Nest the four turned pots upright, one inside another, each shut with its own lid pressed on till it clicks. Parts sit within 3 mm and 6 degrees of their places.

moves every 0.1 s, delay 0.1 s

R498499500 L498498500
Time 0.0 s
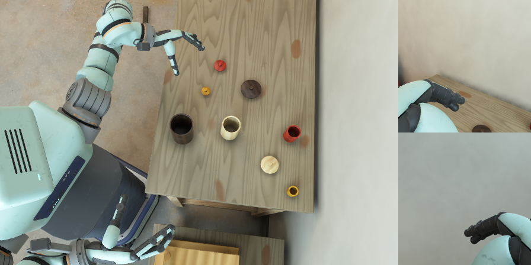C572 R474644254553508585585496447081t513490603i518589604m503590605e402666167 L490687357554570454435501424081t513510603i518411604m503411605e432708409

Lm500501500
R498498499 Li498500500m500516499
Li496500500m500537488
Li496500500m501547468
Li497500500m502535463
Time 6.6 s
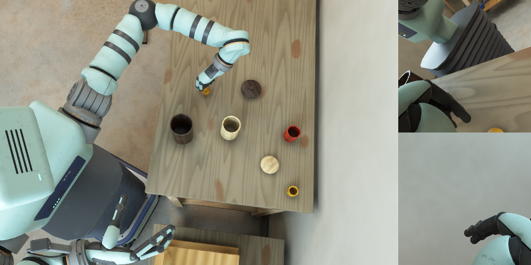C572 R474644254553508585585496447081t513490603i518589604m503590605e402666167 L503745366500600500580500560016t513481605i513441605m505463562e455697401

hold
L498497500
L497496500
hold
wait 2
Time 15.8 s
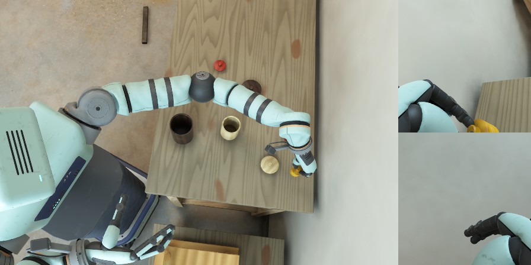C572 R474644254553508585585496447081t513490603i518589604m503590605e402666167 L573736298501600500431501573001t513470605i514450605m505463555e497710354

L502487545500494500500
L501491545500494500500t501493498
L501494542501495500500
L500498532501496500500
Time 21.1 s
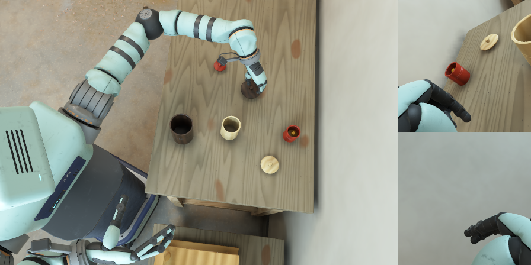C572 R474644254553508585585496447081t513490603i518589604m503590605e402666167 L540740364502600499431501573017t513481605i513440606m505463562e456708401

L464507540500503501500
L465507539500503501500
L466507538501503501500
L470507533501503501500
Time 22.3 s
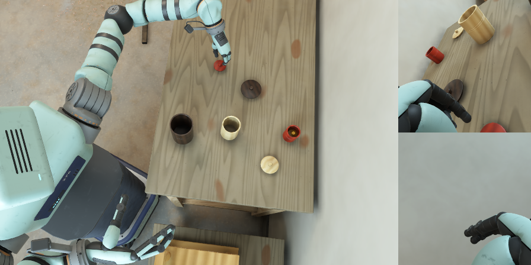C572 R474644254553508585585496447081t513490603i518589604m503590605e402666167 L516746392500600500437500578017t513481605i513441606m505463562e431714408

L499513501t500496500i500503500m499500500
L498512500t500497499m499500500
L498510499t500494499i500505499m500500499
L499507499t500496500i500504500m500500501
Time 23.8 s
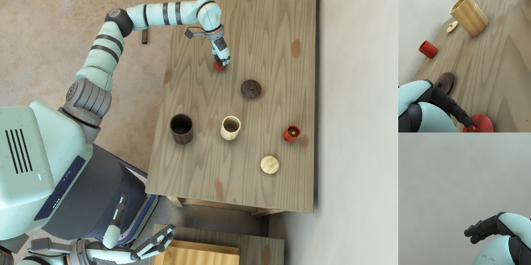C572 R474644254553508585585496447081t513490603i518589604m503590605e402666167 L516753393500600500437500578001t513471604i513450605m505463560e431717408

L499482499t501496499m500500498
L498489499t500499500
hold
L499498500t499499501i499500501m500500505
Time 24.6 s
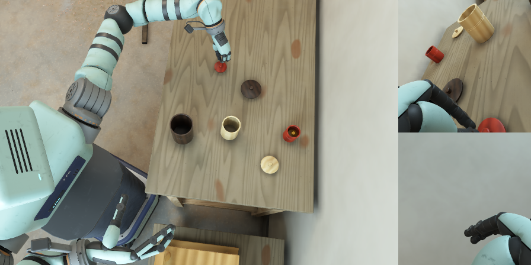C572 R474644254553508585585496447081t513490603i518589604m503590605e402666167 L516746393500600500437500578000t513466605i514454605m505463562e432714408

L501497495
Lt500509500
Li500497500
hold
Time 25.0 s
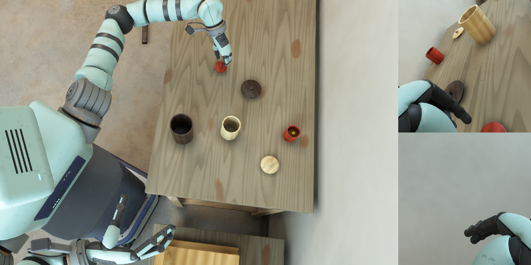C572 R474644254553508585585496447081t513490603i518589604m503590605e402666167 L516746391500600500437500578016t513480605i513441605m505463563e432714408

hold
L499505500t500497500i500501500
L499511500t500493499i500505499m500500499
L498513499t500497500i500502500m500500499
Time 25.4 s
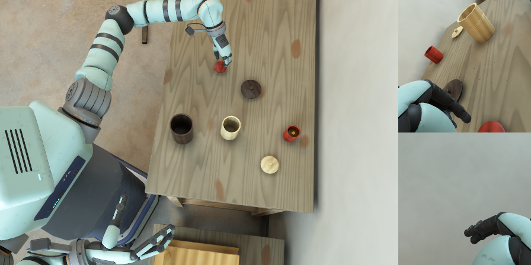C572 R474644254553508585585496447081t513490603i518589604m503590605e402666167 L516748391500600500437500578015t513479605i513441605m505463563e432714408

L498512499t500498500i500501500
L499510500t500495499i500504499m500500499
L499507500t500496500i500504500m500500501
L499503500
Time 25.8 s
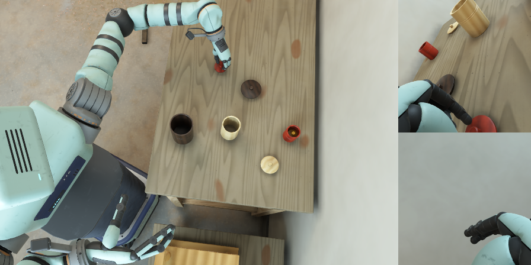C572 R474644254553508585585496447081t513490603i518589604m503590605e402666167 L516754391500600500437500578008t513474604i513445605m505464561e432717408

Lt500498501i500502501
Lt500497500i500504500
Lt500496500i500505500
Li501506500
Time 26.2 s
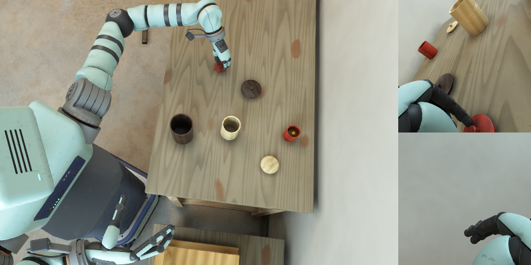C572 R474644254553508585585496447081t513490603i518589604m503590605e402666167 L516754391500600500437500578004t513472605i513448605m505464562e432717408

Lt500499500i500503500
Lt500495498i501504498m500500499
L498498499t501491497i501507497m500500497
L498491500
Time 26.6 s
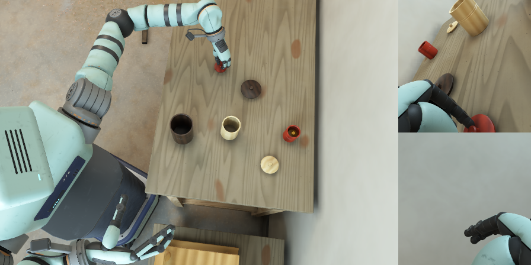C572 R474644254553508585585496447081t513490603i518589604m503590605e402666167 L516754391500600500437500578002t513471605i513450605m505463562e432717408

L499482500i501508498m500500497
L499479499m500500497
L498482499
L498489500
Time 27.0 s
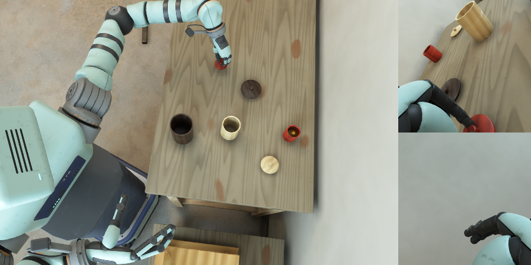C572 R474644254553508585585496447081t513490603i518589604m503590605e402666167 L516748391500600500437500578001t513471604i513450606m505463558e432715408

L499495500m500500497
hold
hold
L505495492m500500498
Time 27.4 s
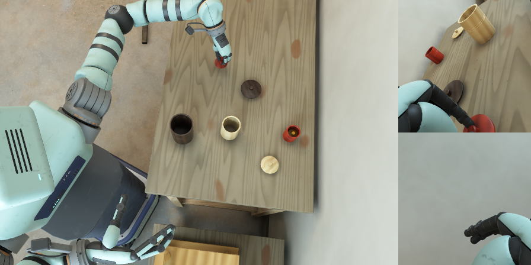C572 R474644254553508585585496447081t513490603i518589604m503590605e402666167 L516747391500600500437500578002t513471604i513450606m505463555e432714408

L514492482500499500500e516502496
L523489473500498500500e524499494
L529487465500497500500
L532486462500496499500
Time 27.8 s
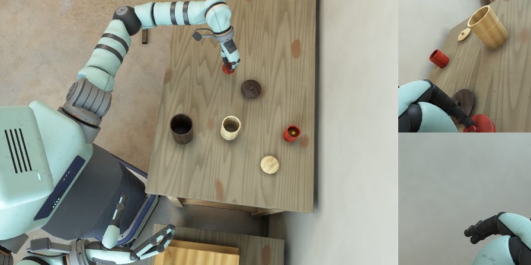C572 R474644254553508585585496447081t513490603i518589604m503590605e402666167 L526743380499600500435499576002t513471604i513450606m505463554e442712406

L532486461500496499500
L532487460500497499500
L533487459500497499500
L533487460499497499500
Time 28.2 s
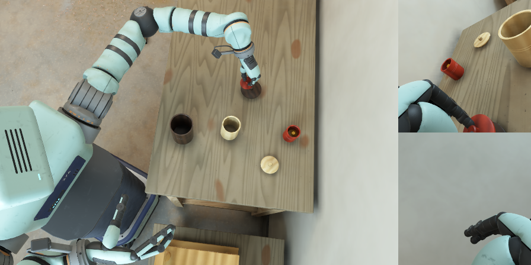C572 R474644254553508584585496447081t513490603i518589604m503590605e402666167 L539739365499600501432499573002t513471604i513450606m505463554e454707402

L533488460499497499500
L533489461499496499500e537490474
Re502502500 L534489462500496499500e538507470
L534491460500496499500
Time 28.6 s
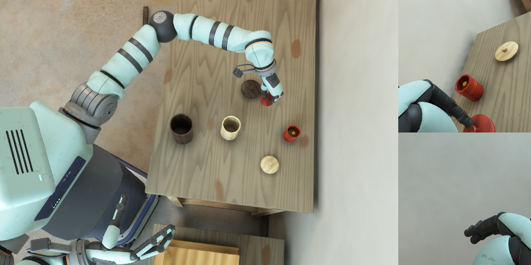C572 R474645254553508584585496447081t513490603i518589604m503590605e402666167 L556735347499600500428499569002t513471604i513450606m505463554e474701389

L534491458500497499500
L532495459500497499500
L530497460500497498500
L524499468500498498500
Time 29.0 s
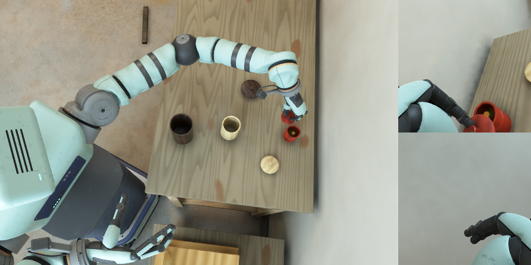C572 R474644254553508584585496447081t513490603i518589604m503590605e402666167 L571733330499600500424499565002t513471604i513450606m505463554e489705371

L516500478500499499500
L506500488
hold
hold
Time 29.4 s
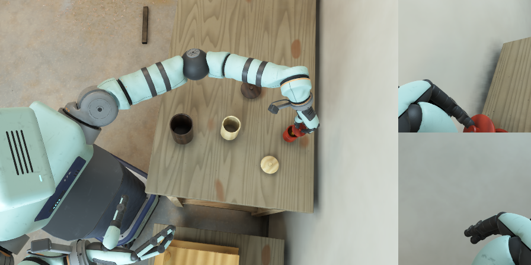C572 R474644254553508585585496447081t513490603i518589604m503590605e402666167 L576733324500600500424500565002t513471604i513450606m505463554e493706365

hold
L499498499
hold
L497502501
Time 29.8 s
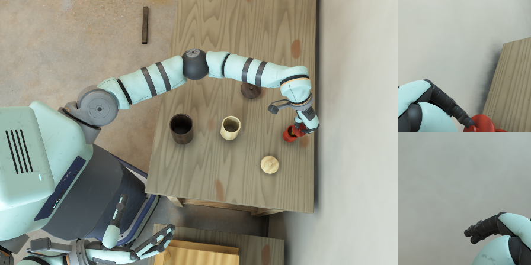C572 R474644254553508585585496447081t513490603i518589604m503590605e402666167 L576733324500600500424500565002t513471604i513450606m505463554e493706364

L495508504499499500500
L494512504
L495513503499500500500
L496512502
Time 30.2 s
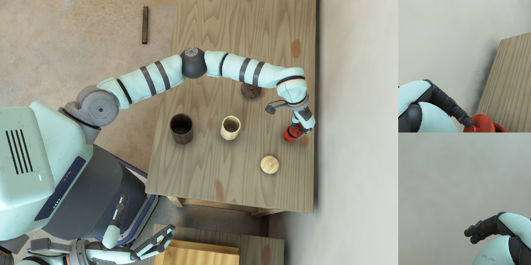C572 R474644254553508585585496447081t513490603i518589604m503590605e402666167 L575738325500600499423500564002t513471604i513450606m505463554e491708367

L498510500499500500500
L498509499
L498509500
L498510500
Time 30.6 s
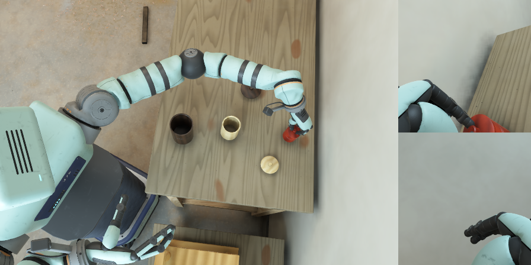C572 R474644254553508585585496447081t513490603i518589604m503590605e402666167 L575742325500600498423501564001t513471604i513451606m505463554e490711368

L499515500
L499517500
L500517500
L501514500
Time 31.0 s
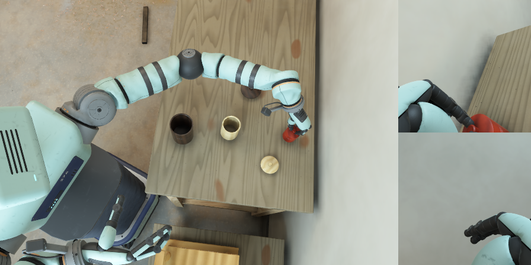C572 R472644254553507585585496447081t513490603i518589604m503590605e402666167 L574743325501600497423503564001t513470604i513450606m505463554e490712368

L501508500
L500503500
L499499500
L499494500
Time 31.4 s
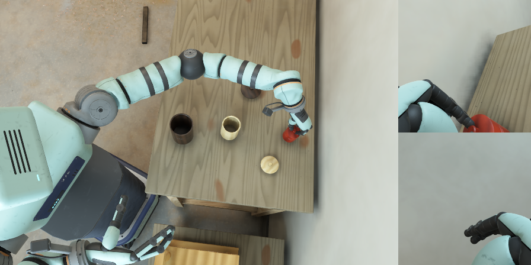C572 R474645254553508585585496447081t513490603i518589604m503590605e402667167 L575743325500600498423501564002t513471604i513451605m505463554e491711367

L498488500
L497483500
L497482500
L498486500
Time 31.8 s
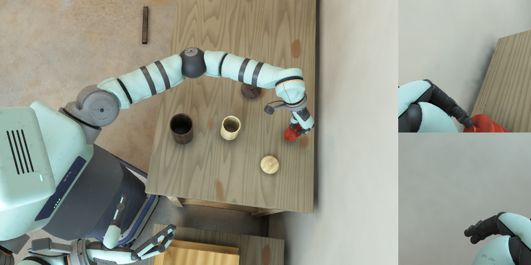C572 R474644254553508585585496447081t513490603i518589604m503590605e402666167 L575738325499600498423501564002t513471604i513450606m505463554e491709368

L499493500
hold
hold
hold
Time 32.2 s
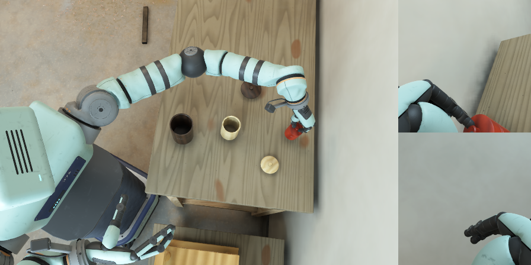C572 R474644254553508585585496447081t513490603i518589604m503590605e402666167 L575736326499600498423501564002t513471604i513450606m505463554e491708367

L488491500500502500500
L478484501500505500500
L467478502500508500500
L458474502499510500500
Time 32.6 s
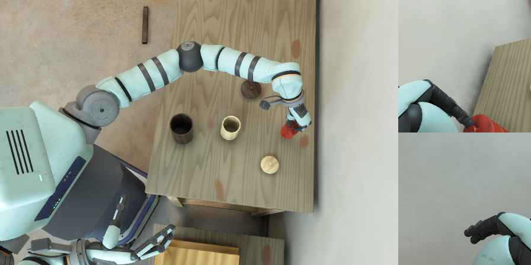C572 R474644254553508585585496447081t513490603i518589604m503590605e402666167 L569732326500600498426501568002t513471604i513450606m505463554e489706371

L453473502499511500500
L451474503500511500500
L450476504500511500500e473479525
L448479503499511501500e470481524
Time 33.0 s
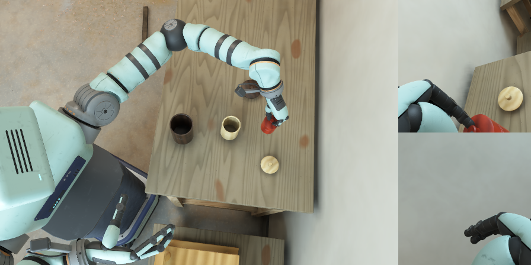C572 R474644254553508585585496447081t513490603i518589604m503590605e402666167 L546720327501600498440502580002t513471604i513450606m505463554e475696387

L447486502499511501500e475496520
L449493502500511501500
L460500503500509501500
L474504503499506501500
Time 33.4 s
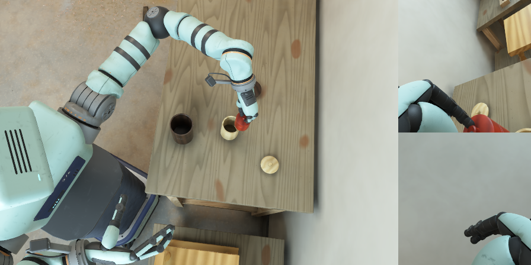C572 R473644254553508585585496447081t513490603i518589604m503590605e402666167 L526717328501600497452503588002t513471604i513450606m505463554e465699395

L486503501
hold
hold
L498498500
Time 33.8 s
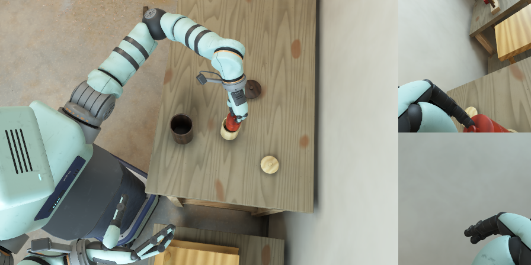C572 R474644254553508585585496447081t513490603i518589604m503590605e402666167 L523719328500600497454503589002t513471604i513450606m505463554e464702396

hold
hold
L497504503
L496509505
L496510504
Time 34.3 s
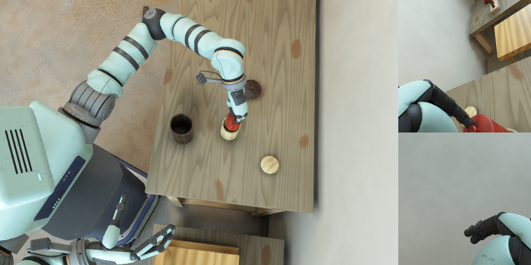C572 R474644254553508585585496447081t513490603i518589604m503590605e402666167 L523720329499600497454503589002t513471604i513450606m505463554e463703396

L498511501
L498515500
L498520499
L499524499
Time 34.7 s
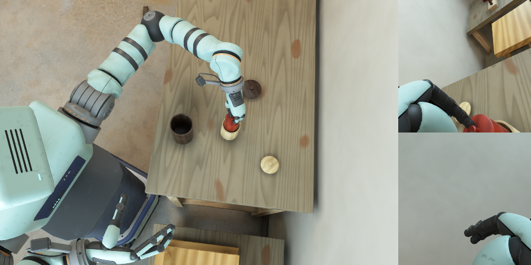C572 R474644254553508585585496447081t513490603i518589604m503590605e402666167 L522726330499600497454503589002t513471604i513450606m505463554e462707397

L499525500
L498522500
L498518500
L498513500
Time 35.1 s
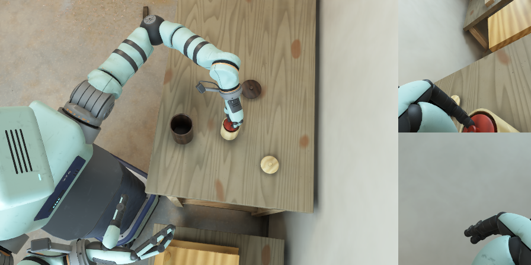C572 R474644254553508585585496447081t513490603i518589604m503590605e402666167 L522738329499600496454503589002t513471604i513450606m505463554e460714398

L498507500
L499502500
hold
hold
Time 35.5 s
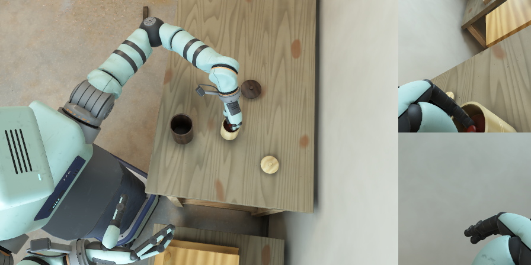C572 R474644254553508585585496447081t513490603i518589604m503590605e402666167 L522741330499600497454503589001t513471604i513450606m505463554e459715398

hold
Lt500496499i501504499
Lt499500500i500501500
Lt500501500i500499500
Lt500502500i500498500
L498500500t500503500i500498500
hold
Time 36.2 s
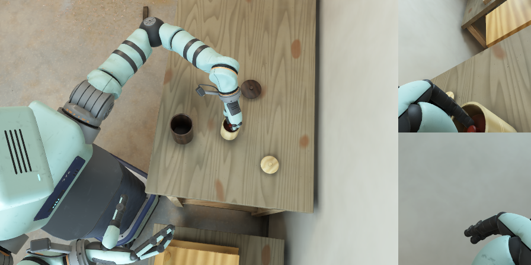C572 R474644254553508585585496447081t513490603i518589604m503590605e402666167 L522741330499600497454503589003t513471604i513449606m505463554e459715398

Lt500503500i499498500
Lt500503500i499497500
L499494500t500504501
L499484500
